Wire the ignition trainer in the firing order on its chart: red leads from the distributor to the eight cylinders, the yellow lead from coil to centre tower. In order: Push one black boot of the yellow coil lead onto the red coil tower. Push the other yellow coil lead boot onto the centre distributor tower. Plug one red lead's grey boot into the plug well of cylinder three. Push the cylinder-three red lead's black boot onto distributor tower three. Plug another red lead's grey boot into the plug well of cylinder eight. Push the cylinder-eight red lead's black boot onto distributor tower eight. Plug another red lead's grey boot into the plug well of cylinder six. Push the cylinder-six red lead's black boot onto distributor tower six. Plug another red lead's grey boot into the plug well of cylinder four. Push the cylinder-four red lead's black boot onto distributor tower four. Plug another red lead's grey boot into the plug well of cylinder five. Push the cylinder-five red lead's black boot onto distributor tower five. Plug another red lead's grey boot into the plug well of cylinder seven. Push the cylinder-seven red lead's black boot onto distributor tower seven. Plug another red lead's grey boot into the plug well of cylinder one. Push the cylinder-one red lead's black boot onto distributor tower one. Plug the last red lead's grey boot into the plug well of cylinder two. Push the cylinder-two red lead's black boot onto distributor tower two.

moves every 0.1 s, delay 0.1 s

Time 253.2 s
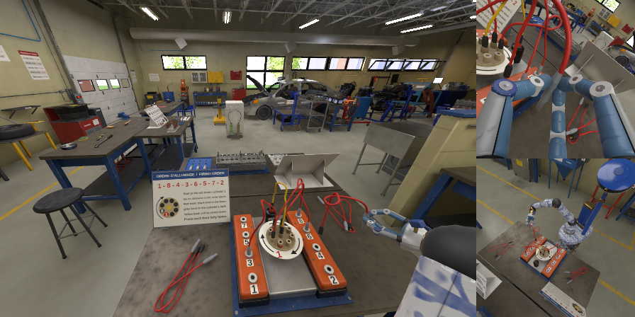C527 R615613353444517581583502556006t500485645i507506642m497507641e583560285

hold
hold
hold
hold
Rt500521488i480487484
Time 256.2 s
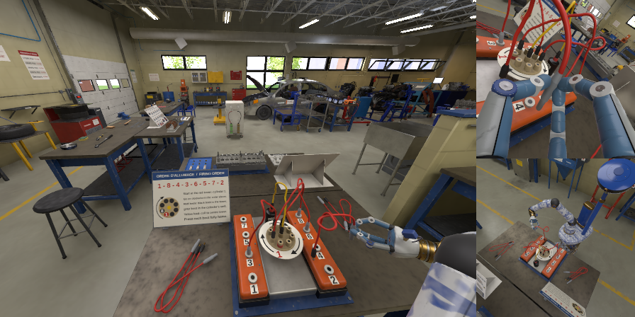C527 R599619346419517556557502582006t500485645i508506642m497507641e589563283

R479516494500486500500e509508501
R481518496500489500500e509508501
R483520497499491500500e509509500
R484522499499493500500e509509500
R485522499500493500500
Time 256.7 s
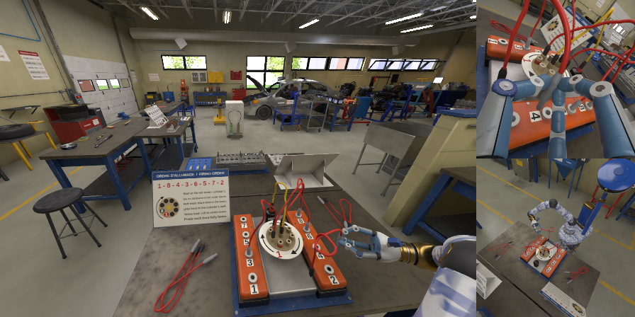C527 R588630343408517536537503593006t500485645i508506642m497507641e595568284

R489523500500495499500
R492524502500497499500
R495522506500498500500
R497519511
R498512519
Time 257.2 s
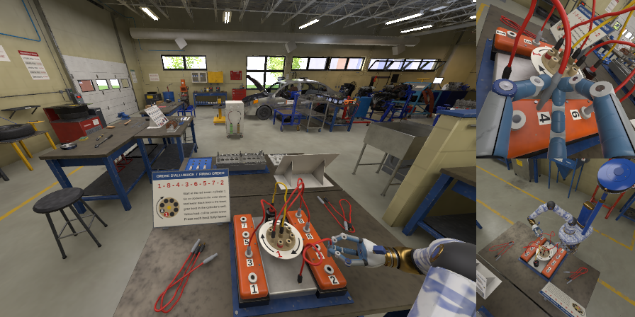C527 R584641344406517531531502595006t500485645i508506642m497507641e597574287

R497506525
R496504528
R497504527
R498506522
R498509515
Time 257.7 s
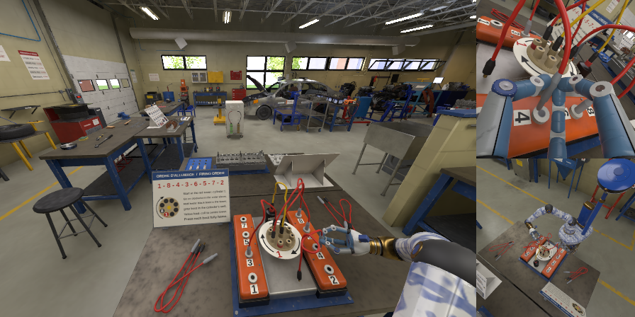C527 R583645358406517530531502595006t500485645i508506642m497507641e598582295

R498506508
hold
hold
hold
R501500500t500524486
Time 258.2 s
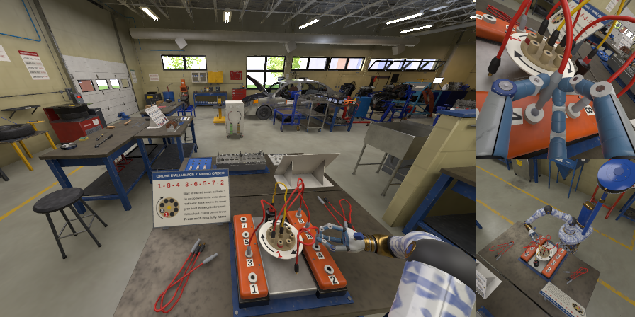C527 R582647360406517531531502595007t500484646i507507642m497507641e599584296

hold
hold
R500505500498500502500
R501509501497500504500
R501507501497501504500i481484484m515484486
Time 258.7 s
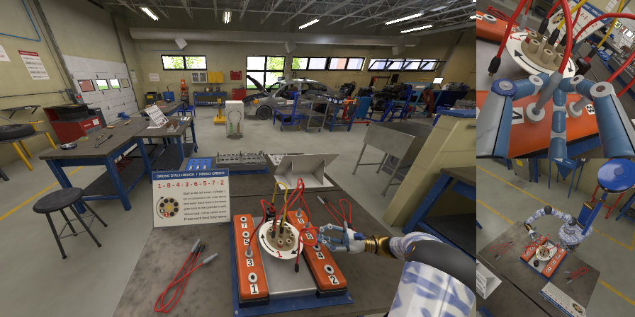C527 R583649360406515530531505595009t500483646i508508643m497508641e600586297

hold
R499500499500500500500
R500500500
hold
hold
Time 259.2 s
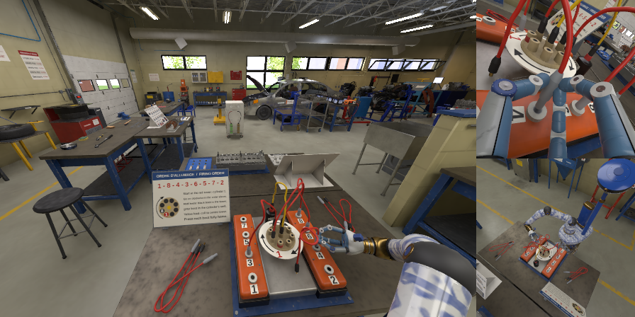C527 R583649361406514531532506595009t500483646i508508643m497508641e600587297

R501502500500500501500t500525485i482483484m514483486
R501504500
R501505500
R500504500501500500500
R500504500
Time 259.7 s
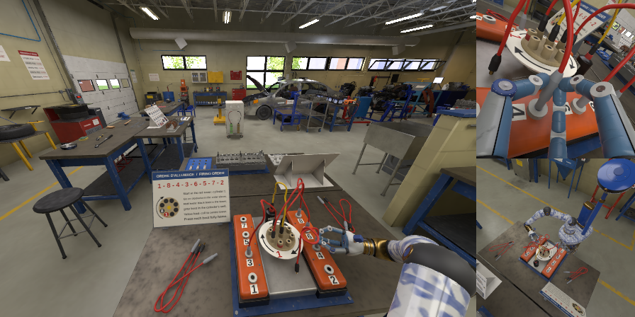C527 R583651361406513531532506595009t500483646i508508643m497508641e601589298

R500504500
R500503500
Ri482482484m513482486
hold
Rm516484485
R500501500
R502503500499500498500
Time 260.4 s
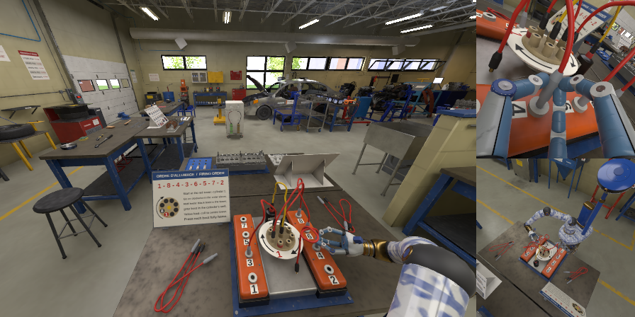C527 R583652361406513531532506595009t500483646i508508643m497508641e601590298

R504505499498500495500
R503505500496500490500
R502504501495500486500
R501503501495500484500t500525486i479485484
R501505500495500484500
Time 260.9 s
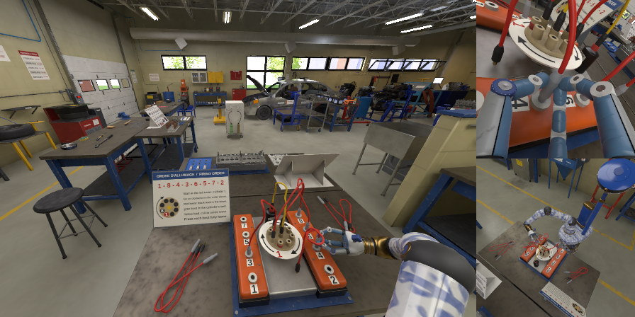C527 R584653361408526530532506594009t500482646i508507643m498508641e598585298

R501509500496500489500
R500513501
R501517501
R500518501i479485483
hold
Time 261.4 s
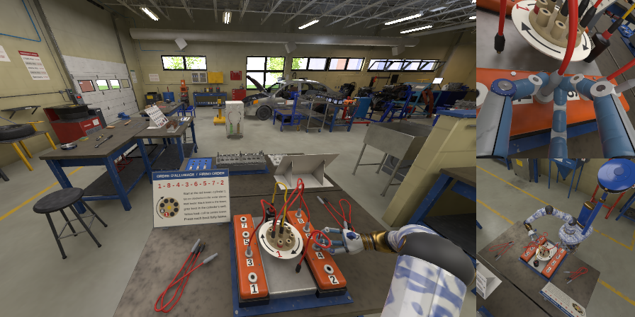C527 R585657361412539528533506594009t500482646i509507643m499508641e595582299

R499511501
hold
hold
hold
R499508501t500522488i480487486m511487488
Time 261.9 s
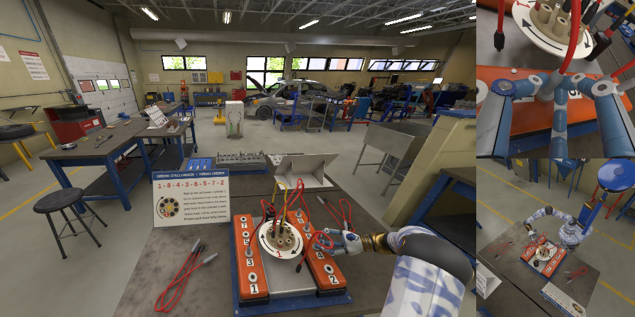C527 R585657361412539528533506594010t500482646i510508643m500508641e595582299

R499507501t500509496i491494495m505494496
R499505501500500498500t500499500i500500501m499500500
R499504501t500499500i501500500m499501500
R498500500t500499500i501500500m498501500
R498497500t500499500i501500500m499501500
R500495500t500496500i503501500m496502501
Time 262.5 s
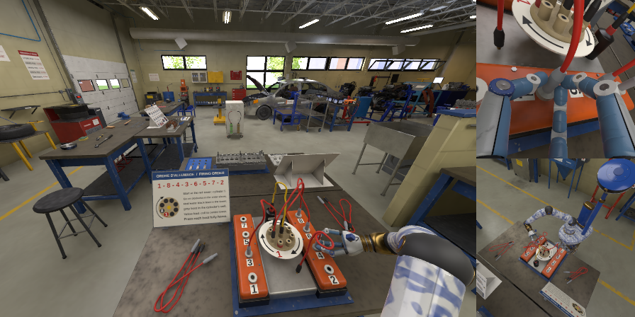C527 R585658360413541528533506594014t500480647i512510644m498509641e594581298

R503495499t500493500i510503502m487504503
R508493497500500501500i513504502m484503504
R513490495t500498500i508503502m485502504
R518485494500500501500i503501501
R521481493m495501501
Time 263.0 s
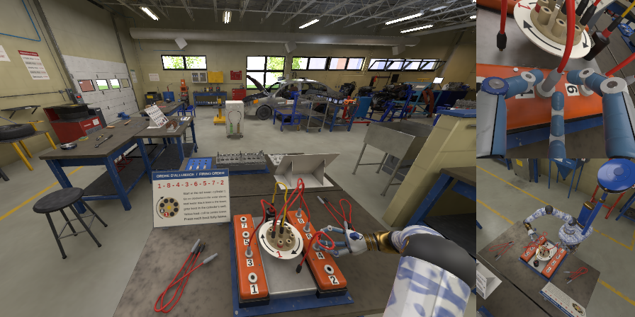C527 R589654359413540528533506594034t500473647i523513646m482512646e596580296

R523478492i499500501
R523478492
R523478492501500501500m499500501
R522479493
R514486496m499500500
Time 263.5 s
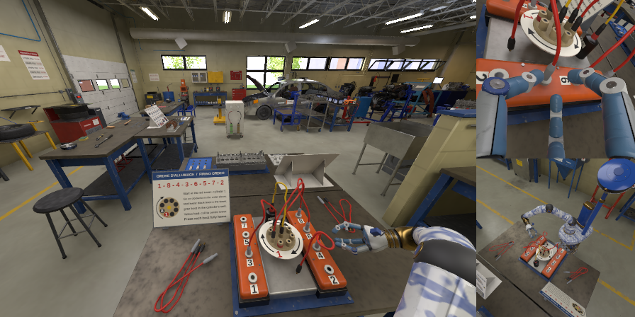C527 R601642355413539528533506594036t500474647i522513647m478513647e599580292

R505495498
hold
hold
hold
B496497500
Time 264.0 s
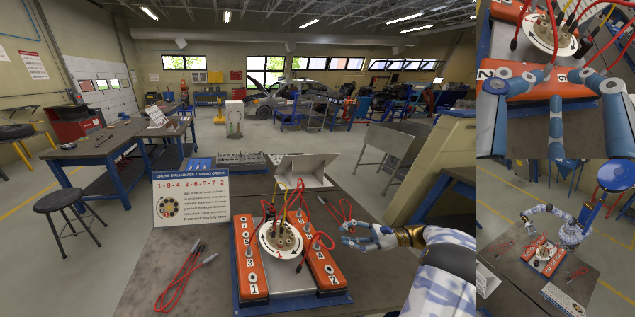C527 R603640354412539529533506594036t500474647i522513647m478513646e600581292

B488491500
B480484500
B473478501
B468474501
B465472501
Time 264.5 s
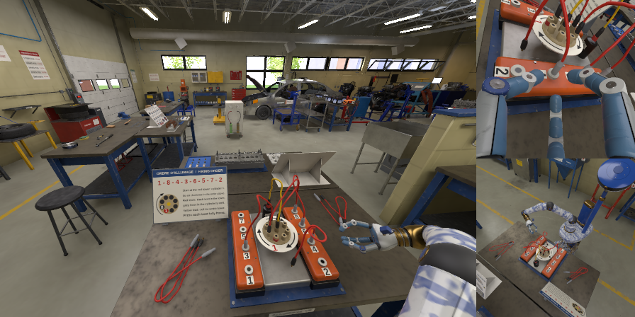C527 R603640354412539528533506594036t500474647i522513647m478513646e601581289

B464471501
B465471501
B468474500
B474480500
B481485501
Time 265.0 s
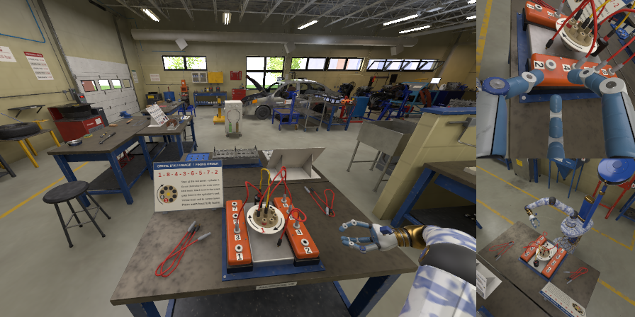C527 R603640354412539529533506594036t500474647i522513647m478513646e600581291

B490492501
hold
hold
hold
hold
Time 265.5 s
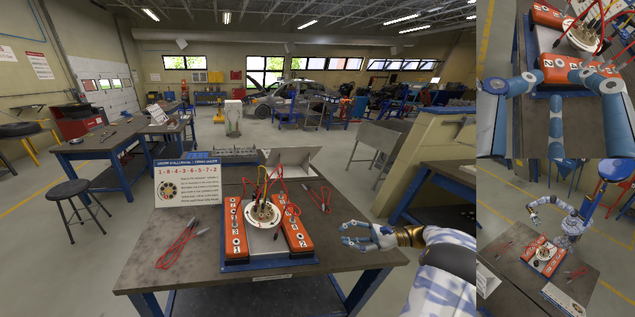C527 R603640354412539528533506594036t500474647i522513647m478513646e600581291

hold
R498500499501500498500t500501500i499499500
R492501493507497488500t500502499i497498499m501499499
R484502487513494476500t500507497i491495496m507495497
R478501485516491471500t500501500i498499499m501499500
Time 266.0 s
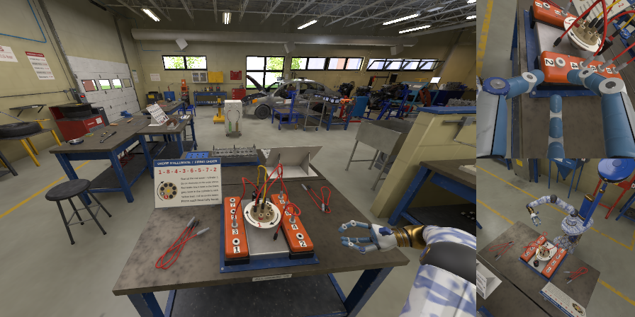C527 R601641352416546529531496595033t500475646i521512646m478513646e594572289

R477501485517488472500t500505499i494496498m506497498
R476502489517484473500t500508498i490494496m510494496
R475502493516481474500t500498501i504502502m498501502
R474502496515479475500m495503503
R474502499515478476500
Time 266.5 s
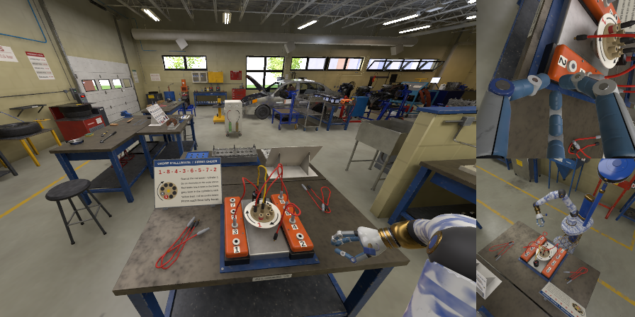C527 R589643346438573530494458591020t500481645i514508644m484509645e576553280

R474502501514476477500
R474503503514476478500
R473503506513475479500
R473503508513474480500
R473503510513473481500
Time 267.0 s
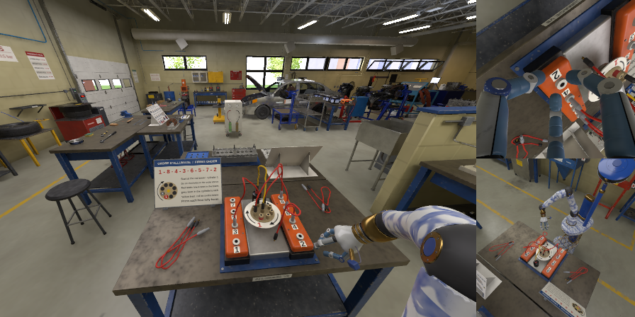C527 R577645347456585528445450567032t500476647i521512647m479512647e565547274

R473504511512473481500
R472504512512472481500
R472504514512472482500
R472504516512472483500
R472505517512472483500
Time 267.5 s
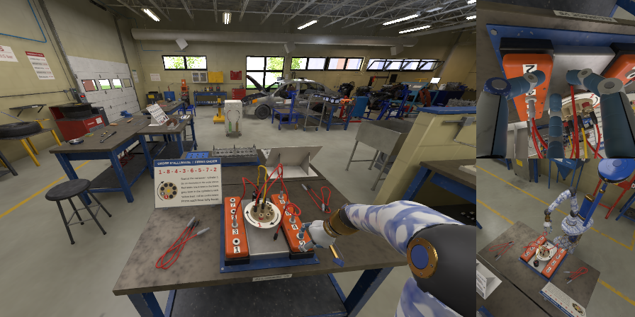C527 R563647354472591530408466518032t500476647i521512647m479512647e557544272

R471506519512471483500
R471507521511471483500
R472510523511473483500
R474512523510475484500
R484508514506484490500
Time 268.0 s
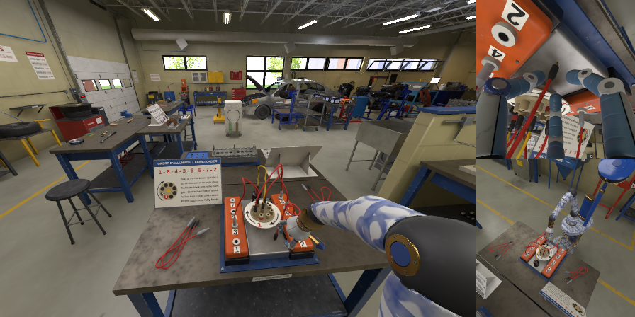C527 R547652366484591538409501459032t500476647i521512647m479512647e554546278

hold
R500499500501500500500
hold
hold
R501500500
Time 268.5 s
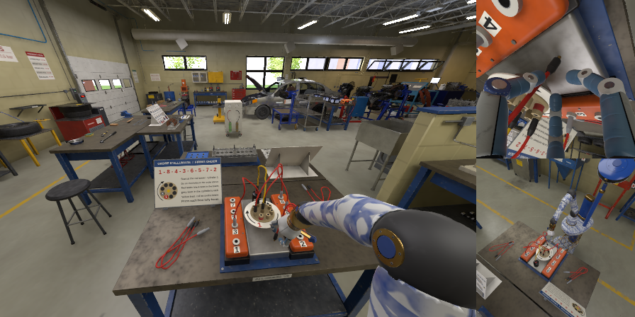C527 R544653368485590540413508451032t500476647i521512647m479512647e553546279

R501501500
R500510504
R499520509
R499523510
R498519508
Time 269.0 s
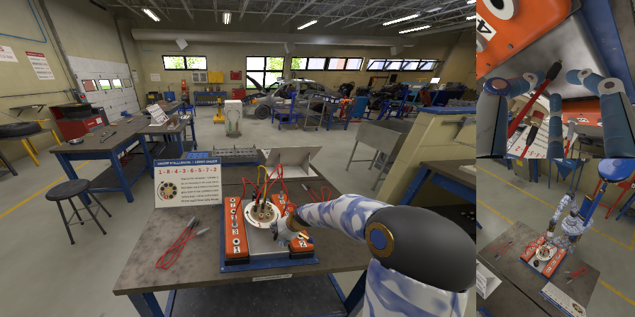C527 R544660371485590540413508451032t500476647i521512647m479512647e555549285

R498515506
R498513506
R499509504
hold
hold
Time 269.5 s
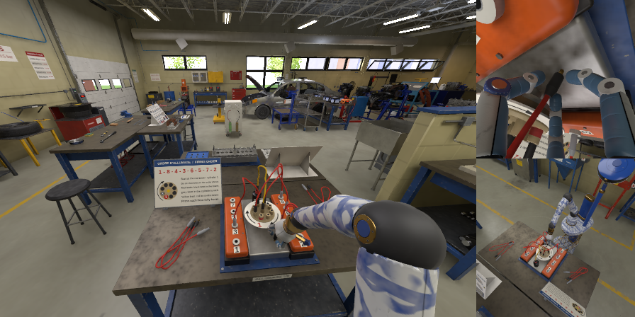C527 R543665374485590540413508451032t500476647i521512647m479512647e556552290

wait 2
Rt500502500i498499500m502499500
Rt500508500i493496500m507496500
Rm506496500
Rt500504499i494497498m506497498
Rt500501500i498499500m502499500
Ri496498500
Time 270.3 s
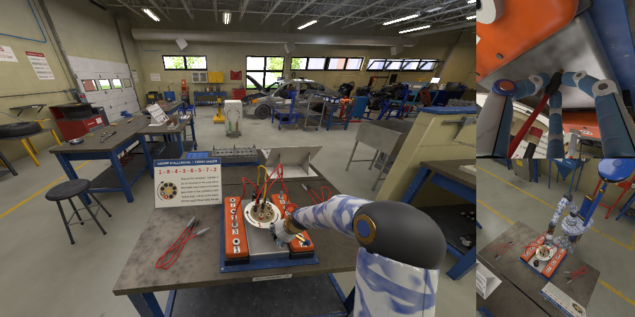C527 R543665374485590540413508451018t500483646i514508646m485509646e556552290

Rt500504499i497498499m503497499
Rt500506498i494496497m506495497
Rt500504498i498499498m504497497
Rt500504499i498499499m504496498
Rt500505498i497499499m505496498
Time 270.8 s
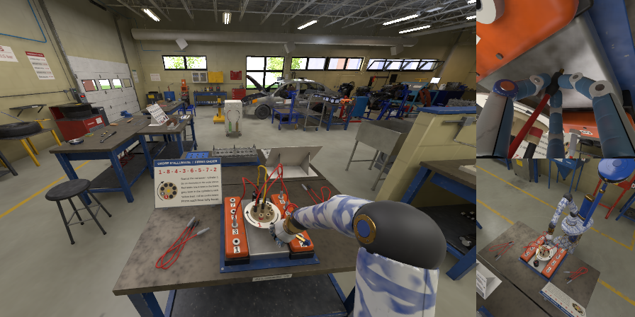C527 R543665374485590540413508451014t500484646i511506645m487508646e556552290

Ri496498498m506495497
hold
hold
R498493499501492497500t500506497i495497497m507494496
R496486498503484493500t500507497i494496497
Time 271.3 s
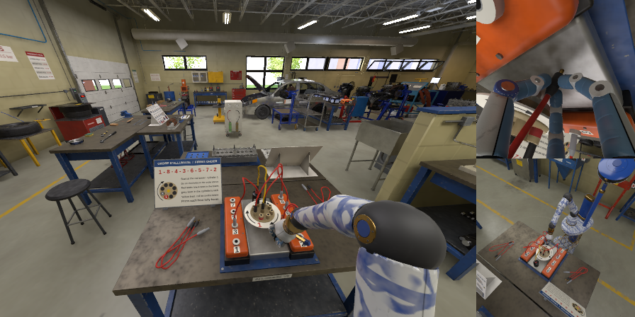C527 R543665373485590540414508450012t500485646i510506645m487508646e556552290

R495482497503481491500m508494496
R494481497503483492500
R493477498502487494500
R491473498502491496500
R489469499
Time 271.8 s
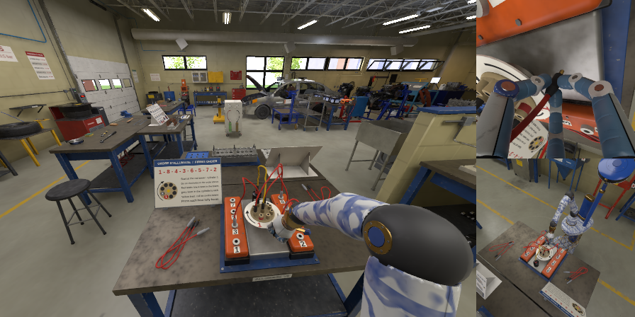C527 R540656372486590540432521430011t500485646i510506645m488508646e555549284

R487467500
R483470503
R478474507499501500500
R474480511499502500500
R471484514500503500500t500508497
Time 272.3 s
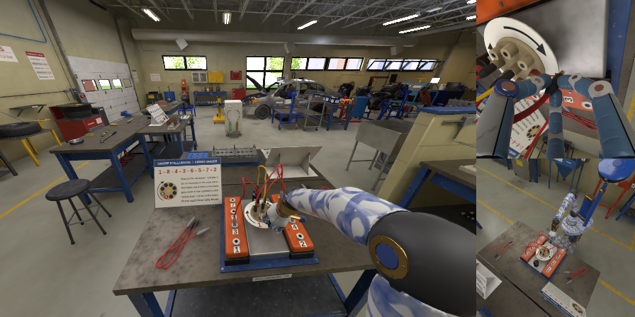C527 R531640374486590541434522428011t500485646i510506645m488507646e548545278

R472489516500503500500t500507497i494496497m509495496
R473492519501504500500
R475496521501505500500t500507497i493496497
R477498522501506500500e484509519
R482500522500507500500t500509496i492495496m510494495
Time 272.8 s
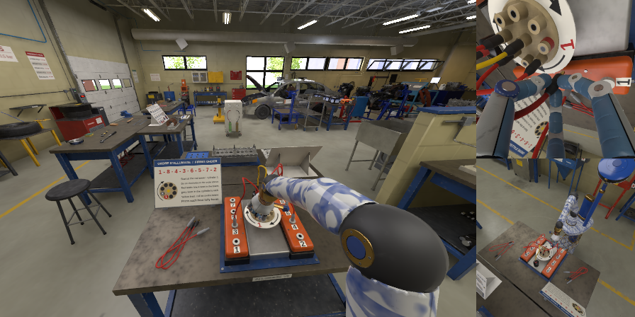C527 R517635383489590542429522433011t500485647i510505645m488507646e542549286

R486500523500509500500t500508496i493496496m509495495
R490501523501512500500t500509495i492495495m511494494
R492501522501514499500t500508496i493496496m509494495
R496501519501516499500t500509496i492495495m510494494
R501501517501519499500t500510496i491495495m512493494
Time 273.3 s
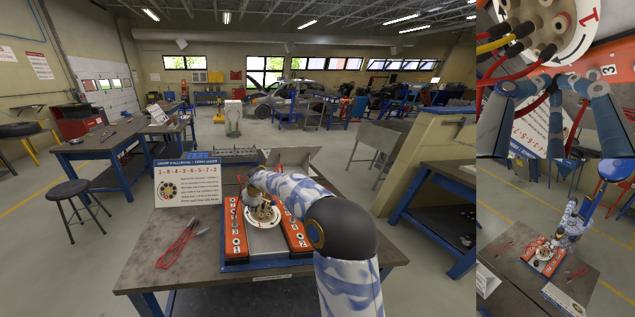C527 R511635395498590543417522449010t500485646i509505645m488507646e534555295

R503501515501521500500t500511495i489494494m513492493
R504501513500521500500
R505501511500521499500
R505501509501522499500
R505501507501522499500
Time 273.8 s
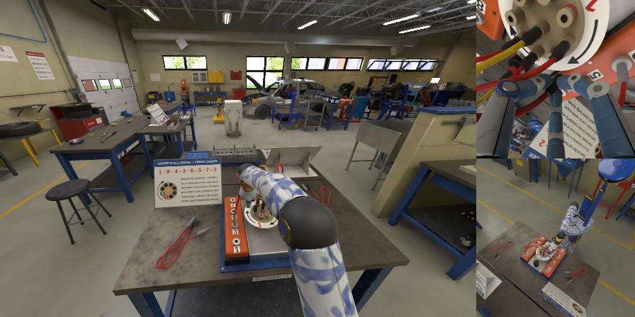C527 R513636402512591541405522479009t500486646i509505645m488507646e528560301

R506501505500521499500
R506502505500521500500
R506502505500521500500
R506502505500521499500
R506503505500520499500
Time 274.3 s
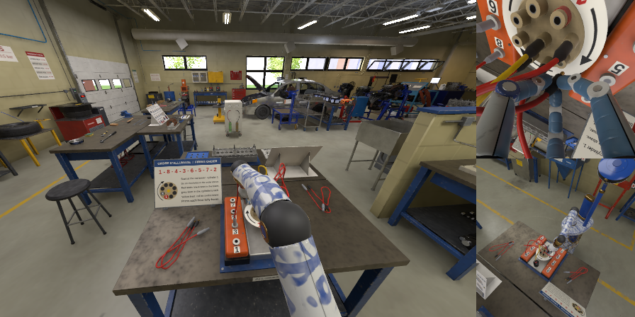C527 R517637405528590532405522522010t500486647i509505645m488508646e520569308

R503502504500513500500
hold
hold
hold
Rt500509496i493496496m510493495
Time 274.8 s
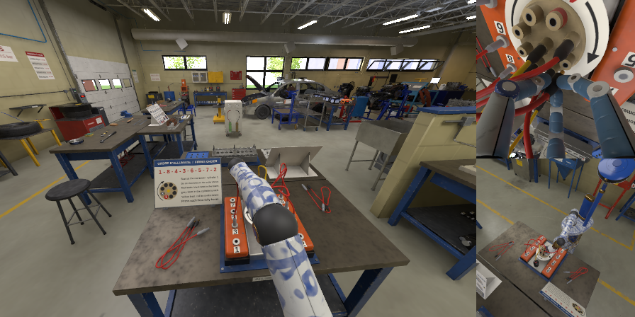C527 R518637406533590528409522536011t500485647i509505645m488509646e518573311

R501500500t500510495i492495495m511492494
Rt500511495i490495494m512491493
Ri491495495
Rt500509496i493496496m510492494
hold
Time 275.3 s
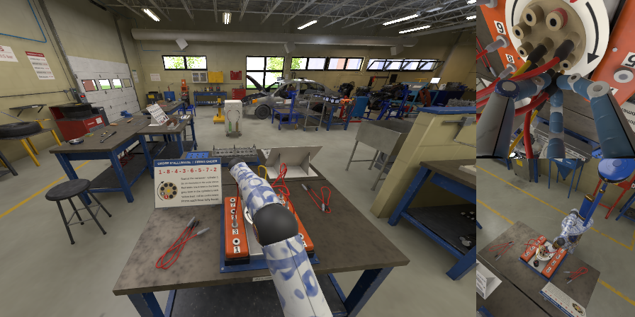C527 R518637406533590528409522536011t500485647i509505645m488509647e518573311

hold
hold
hold
hold
hold
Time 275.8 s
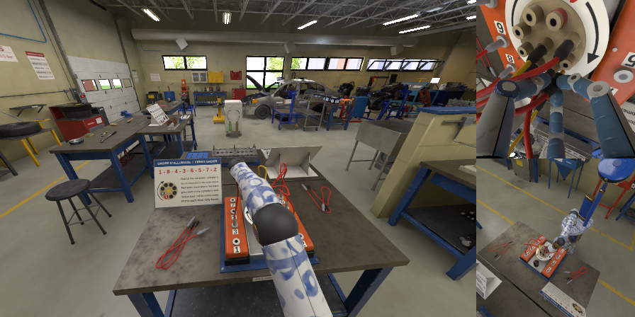C527 R518637406533590528409522536012t500484647i509505645m488509647e518573311

hold
hold
hold
hold
R499503499498500495500
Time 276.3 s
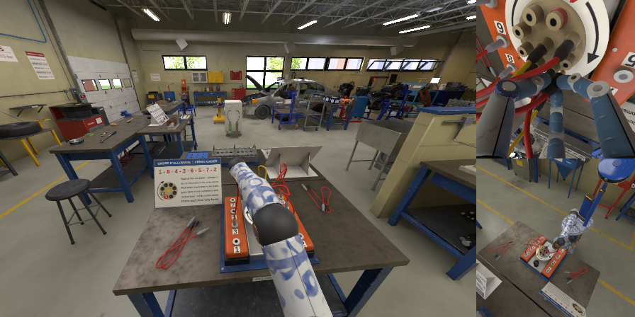C527 R518637406533590528409522536012t500484647i509505645m488509647e518573311

R497505498497500491500
R497504499497500492500
Rt500511495i491495495m512491493
R500501500t500513494i490495494m514490492
Ri489494494
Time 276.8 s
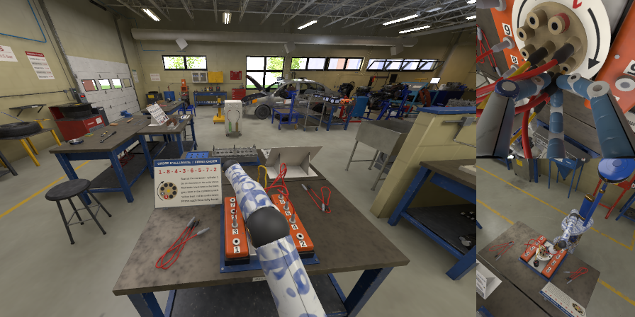C527 R517638405541588524412532535012t500484647i509505645m488509647e515577312

hold
hold
R500502500
R500504501500500499500
R500506501
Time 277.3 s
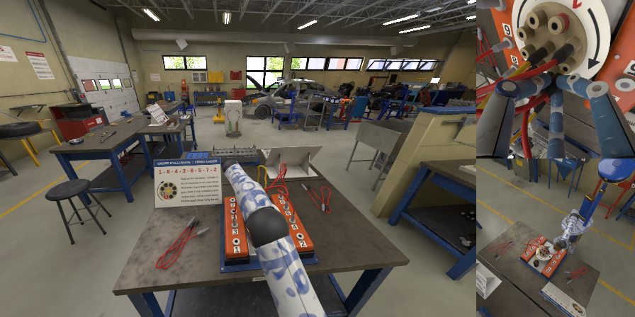C527 R517639405542588524412532535011t500484647i509504645m488509647e515578313

R500507500
R500506500
R500506500500500500500
hold
R500504500
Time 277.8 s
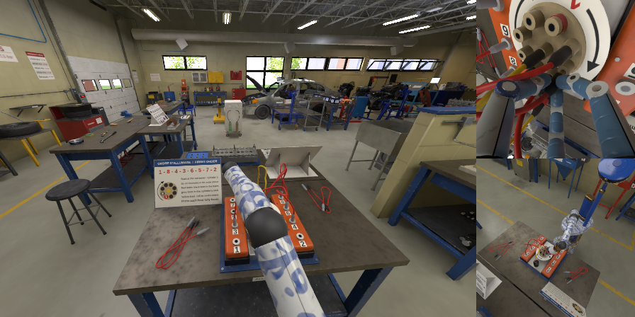C527 R517641405542587524412533535011t500484647i509504645m488509647e514579313

hold
hold
R500507501
R500511501t500516492i486493491m518488489
R500514501t500517491i485492490m519487488
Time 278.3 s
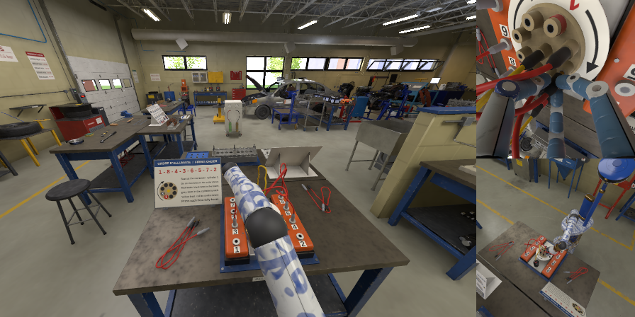C527 R517642405543587524412533535011t500484647i508504645m488509647e514579314

R500514501
R501512501t500518491i485492490m520487487
Rt500520490i483492489m522487486
Rt500521489i481491487m524486484
R501508501
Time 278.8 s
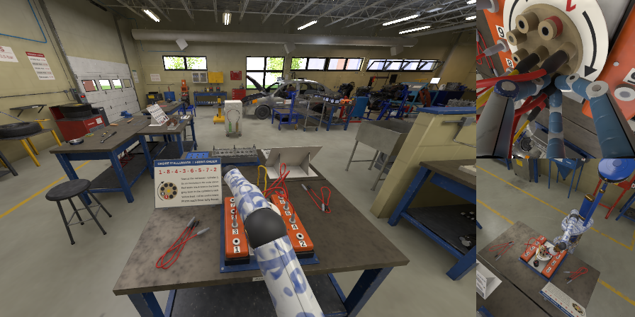C527 R517644405543587524412534535010t500484647i508503644m488508646e514579314

hold
R501506501t500515492i488494492m517489489
R500505501t500504497i500501499m504497497
R500504501t500496499i509507502m495502500
R500502501t500495500i511508503m494503501
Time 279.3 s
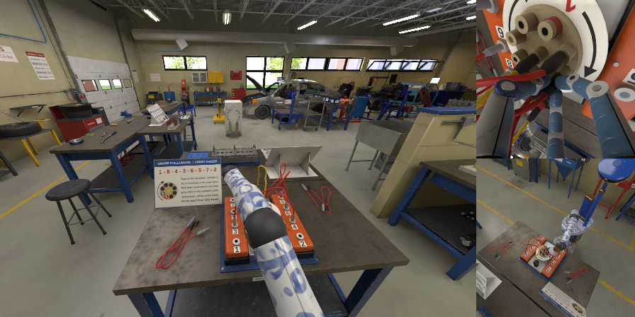C527 R517644405543587524412534535011t500483647i508503644m487508646e514579314

Rt500496500i511508503m494503501
R501499500t500497500i505503501
R501496500m499500500
R500493499
R498488498
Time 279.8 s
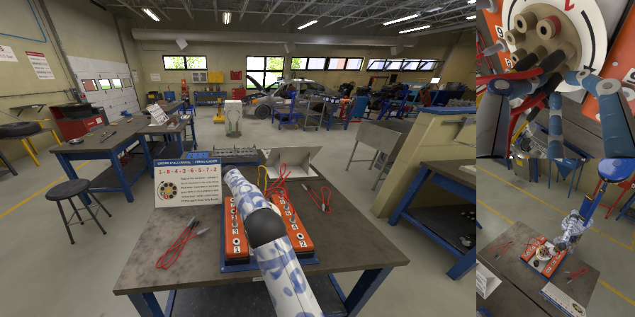C527 R517644405543587524412534535027t500479646i519511647m481511647e514579313

R497484497500499500500
R495482496500498500500
R494483495500495500500
R494487495500489500500
R496492494500482500500t500501500
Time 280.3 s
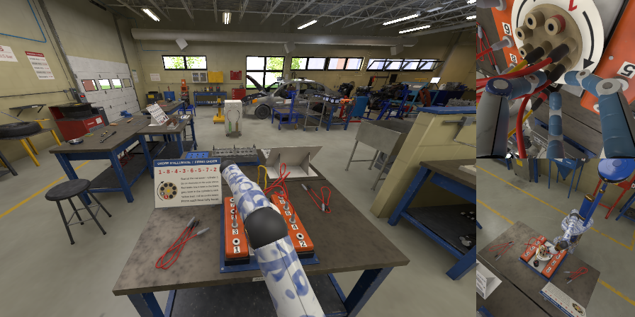C527 R515637404542587525411534532028t500478646i519511647m482510647e514576311

R497494494500478500500
R498495494500478501500
R497495494500477501500
R498495494500477500500
R498496492500477500500
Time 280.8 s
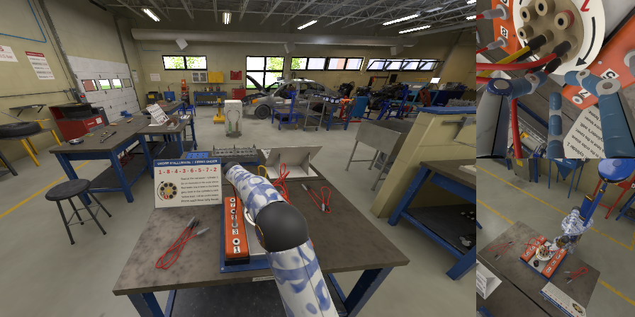C527 R512634401530587539406533497027t500479646i519511647m482510647e519563301

R498497489500477501500
R498497487500477501500
R498497487500477501500
R498498486500477500500
R500498484500478500500
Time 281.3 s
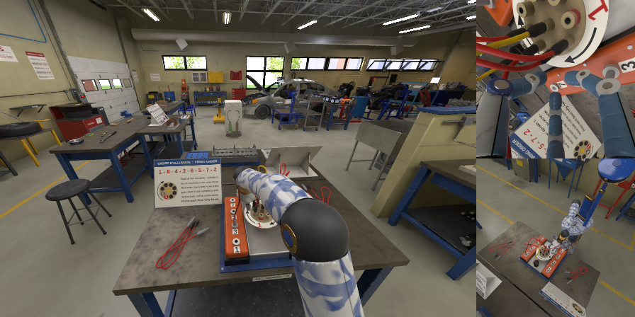C527 R511632395509587548417534455027t500479646i519511647m482510647e531552291

R504496474499478501500
R507495466499480501500
R507492458500485501500
R505487452500491501500
R504480446
